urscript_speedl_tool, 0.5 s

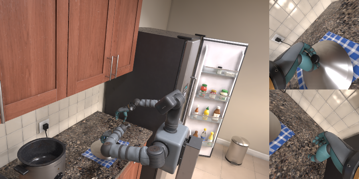R -4 854 1510, -7 100 2, -96 -7 27, 52, tips 15 13 124, 21 80 125, 4 80 125, -13 81 122, -27 83 109. L -70 911 1245, -7 100 5, 79 8 -61, 37, tips 15 -21 124, 20 -72 126, 4 -73 125, -12 -67 122, -27 -68 109. Camera 1886, 5 35 94, 99 -14 0

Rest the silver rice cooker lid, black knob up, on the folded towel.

speedl(in_tool([0.000, 0.000, 0.000, 0.00, 0.00, 0.00]), a=5) # right
rq_move(117) # right
set_thumb([0.000, 0.000, 0.000]) # right
set_index([0.000, 0.000, 0.000]) # right
set_middle([0.000, 0.000, 0.000]) # right
set_ring([0.000, 0.000, 0.000]) # right
set_little([0.000, 0.000, 0.000]) # right
speedl(in_tool([0.000, 0.000, 0.000, 0.00, 0.00, 0.00]), a=5) # left
rq_move(117) # left
set_thumb([0.000, 0.018, 0.000]) # left
set_index([0.001, -0.024, 0.001]) # left
set_middle([-0.001, -0.023, 0.001]) # left
set_ring([0.000, -0.028, 0.000]) # left
set_little([0.000, -0.030, 0.000]) # left
